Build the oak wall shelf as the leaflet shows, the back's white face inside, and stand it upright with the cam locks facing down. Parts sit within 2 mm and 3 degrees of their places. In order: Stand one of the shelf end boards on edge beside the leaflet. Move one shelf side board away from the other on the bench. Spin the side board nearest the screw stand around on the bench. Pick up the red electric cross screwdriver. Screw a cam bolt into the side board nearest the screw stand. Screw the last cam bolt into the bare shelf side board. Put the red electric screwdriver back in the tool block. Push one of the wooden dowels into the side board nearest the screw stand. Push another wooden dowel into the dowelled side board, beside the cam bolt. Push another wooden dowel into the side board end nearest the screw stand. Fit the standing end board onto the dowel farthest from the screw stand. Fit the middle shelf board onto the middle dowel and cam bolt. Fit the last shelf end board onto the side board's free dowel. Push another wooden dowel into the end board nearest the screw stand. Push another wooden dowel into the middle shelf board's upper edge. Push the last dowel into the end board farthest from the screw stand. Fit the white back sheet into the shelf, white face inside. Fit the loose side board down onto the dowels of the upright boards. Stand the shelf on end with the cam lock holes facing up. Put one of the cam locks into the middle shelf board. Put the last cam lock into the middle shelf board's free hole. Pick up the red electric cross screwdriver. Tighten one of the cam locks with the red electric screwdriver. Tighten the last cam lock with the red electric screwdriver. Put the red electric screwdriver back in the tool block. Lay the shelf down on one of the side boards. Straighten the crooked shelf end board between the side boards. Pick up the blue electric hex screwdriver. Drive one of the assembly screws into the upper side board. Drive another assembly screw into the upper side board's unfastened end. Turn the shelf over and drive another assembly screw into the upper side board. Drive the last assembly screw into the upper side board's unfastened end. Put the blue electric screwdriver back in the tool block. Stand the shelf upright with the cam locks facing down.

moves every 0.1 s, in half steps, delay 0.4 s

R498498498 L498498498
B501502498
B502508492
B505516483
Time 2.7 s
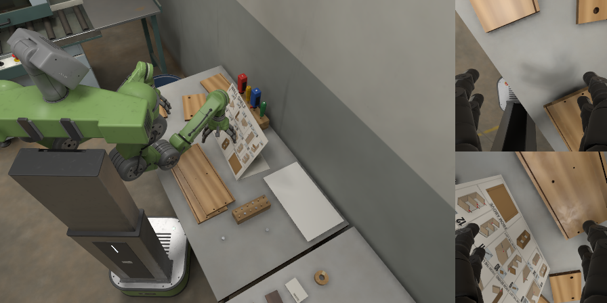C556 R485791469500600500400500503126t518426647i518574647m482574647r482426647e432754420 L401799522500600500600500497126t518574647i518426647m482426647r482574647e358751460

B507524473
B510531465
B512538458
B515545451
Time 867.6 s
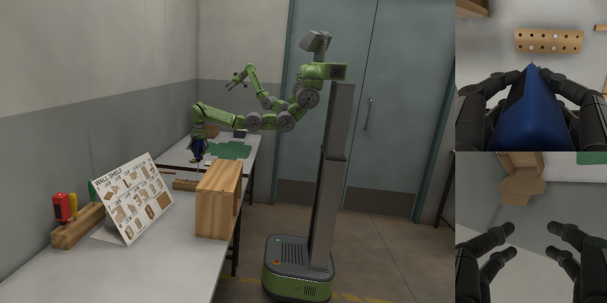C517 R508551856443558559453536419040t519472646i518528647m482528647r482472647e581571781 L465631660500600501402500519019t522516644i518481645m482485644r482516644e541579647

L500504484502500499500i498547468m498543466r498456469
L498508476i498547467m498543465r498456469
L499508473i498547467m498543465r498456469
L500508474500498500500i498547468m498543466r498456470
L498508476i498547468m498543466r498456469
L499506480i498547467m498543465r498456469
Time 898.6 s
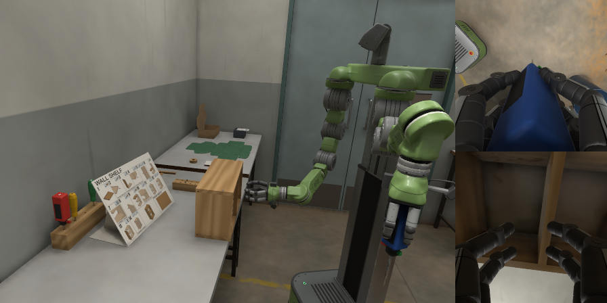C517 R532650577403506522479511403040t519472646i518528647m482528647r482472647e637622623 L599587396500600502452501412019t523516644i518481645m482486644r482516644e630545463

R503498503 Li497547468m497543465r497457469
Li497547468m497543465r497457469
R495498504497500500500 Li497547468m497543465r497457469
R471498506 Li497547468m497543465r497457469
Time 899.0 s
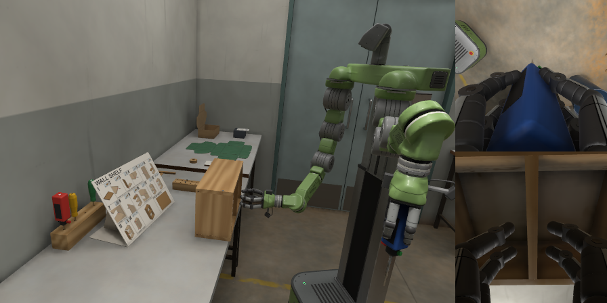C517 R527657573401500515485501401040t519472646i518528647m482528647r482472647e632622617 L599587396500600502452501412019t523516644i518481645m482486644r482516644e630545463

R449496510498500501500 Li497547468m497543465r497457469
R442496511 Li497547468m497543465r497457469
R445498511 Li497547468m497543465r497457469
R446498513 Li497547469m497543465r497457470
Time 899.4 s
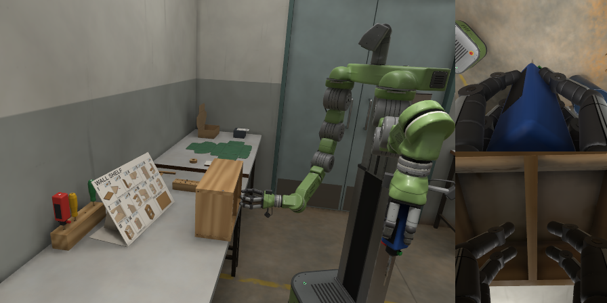C517 R526657573401500515485500401040t519472646i518528647m482528647r482472647e632622617 L600587396500600502452501412019t523516644i518481645m482486644r482516644e630544463

R446498513 Li497547469m497543465r497457470
R448498512 Li497547469m497543465r497457470
R456498510 Li497547469m497543465r497457470
R475498507 Li497547469m497543465r497457470
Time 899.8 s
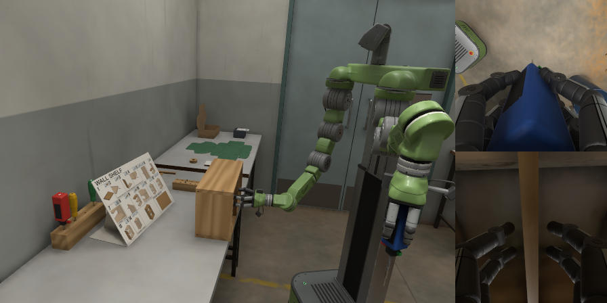C517 R515657575401500515485499401040t519472646i518528647m482528647r482472647e625620613 L599587396500600502452501412019t523516644i518481645m482486644r482516644e630544463

Li497547469m497543465r497457470
Li497547469m497543465r497457470
Rt500504500i500495500m500496500r500504500 Li497547469m497543465r497457470
Rt500505500i500494500m500495500r500505500 Li497547469m497543465r497457470
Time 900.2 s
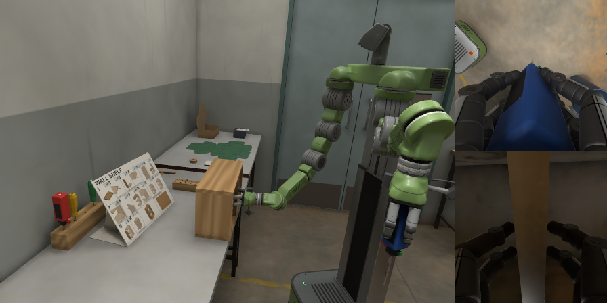C517 R503656577401499515485499401040t519472646i518528647m482528647r482472647e617618610 L600587396500600502452501412019t523516644i518481645m482486644r482516644e630545463

Rt500505500i500494500m500495500r500505500 Li497547469m497543465r497457470
R501498502t500505500i500494500m500495500r500505500 Li497547469m497543465r497457470
Rt500505500i500494500m500495500r500505500 Li497547469m497543465r497457470
Rt500505500i500494500m500495500r500505500 Li497547469m497543465r497457470
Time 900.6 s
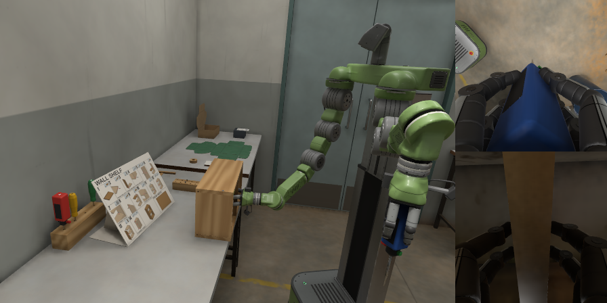C517 R502657577401500515485499401038t519473646i518527647m482527647r482473647e616617609 L600587396500600502452501412019t523516644i518481645m482486644r482516644e630544463

Rt500505500i500494500m500495500r500505500 Li497547469m497543465r497457470
Rt500505500i500494500m500495500r500505500 Li497547469m497543465r497457470
Rt500505500i500494499m500495500r500505500 Li497547469m497543465r497457470
Rt500505500i500499499m500495500r500505500 Li497547469m497543465r496457470
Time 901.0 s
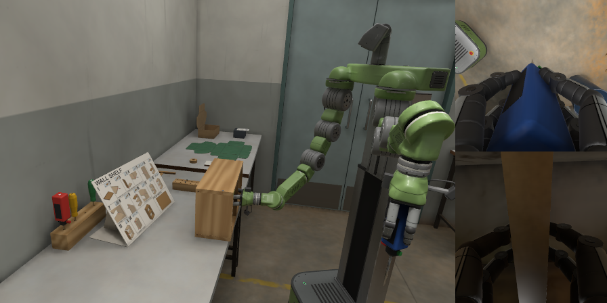C517 R502657577401500515485499401024t519480646i518520647m482521647r482479647e616617609 L599587396500600502452501412019t523516644i518481645m482486644r482516644e630544463

Rt499500500m500500499r500505500 Li496547469m497543465r496457470
Rt499510496i500483493m500485494r500514494 Li496547469m497543465r496457470
Rt500525486i500463478m500464479r500533480 Li496547469m497543465r496457470
Rt500536476i500450461m500451462r500546463 Li496547469m497543465r496457470
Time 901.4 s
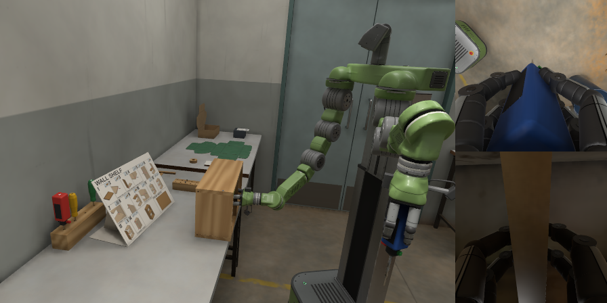C517 R502657577401500515485499401014t519486647i518515648m482516647r482485647e616617609 L600587396500600502452501412019t523516644i518481645m482486644r482516644e630544463

Rt500537474i500449458m500450459r500548460 Li496547469m497543465r496457470
Li496547469m497543465r496457470
Ri500450459m500451460 Li496547469m497543465r496457470
Rt500536475r500547461 Li496547469m497543465r496457470
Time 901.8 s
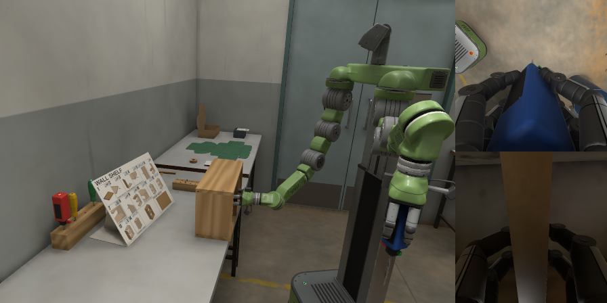C517 R502657577401500515485499401010t518488646i518513646m482513646r482488646e616617609 L599587396500600502452501412019t523516644i518481645m482486644r482516644e630544463

Li496547469m497543465r496457470
Li496547469m497543465r496457470
Li496547469m497543465r496457470
R504494502 Li496547469m497543464r496457470
R504480502 Li496547469m497543464r496457470
R504464502 Li496547469m497543464r496457470
R503450500501500502500 Li496547469m497543464r496457470
R499436498504500505500 Li496547469m497543464r496457470
R499424498508500504500 Li496547469m497543464r496457470
R503432500515500503500 Li496547469m497543464r496457470
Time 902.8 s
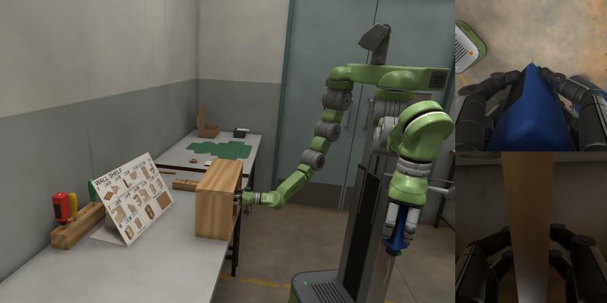C517 R502657577401501515485500401009t518488646i518513646m482513646r482488646e617618610 L599587396500600502452501412019t523516644i518481645m482486644r482516644e630545463

R503434500524500501500 Li496547469m497543464r496457470
R501432502530500499500 Li496547469m497543464r496457470
R501430502533500499500 Li496547469m497543464r496457470
R501434502533500499500 Li496547469m497543464r496457470
